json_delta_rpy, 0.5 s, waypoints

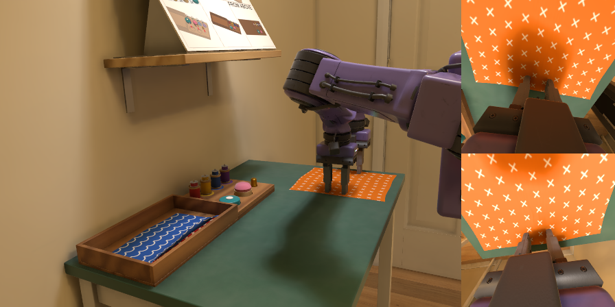R 399 -376 13, 0 0 -100, 100 5 0, 33. L 389 -185 13, 0 0 -100, -100 -4 0, 33. Base. Camera 90 794 373, 52 -82 -24, -85 -53 -5

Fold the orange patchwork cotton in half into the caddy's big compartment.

{"right": {"position": {"x": 1.2, "y": -0.5, "z": -2.2}, "rotation": {"roll": 0.1, "pitch": 0.0, "yaw": 0.0}, "grip": 0.26}, "left": {"position": {"x": 0.9, "y": 0.4, "z": -2.2}, "grip": 0.26}}
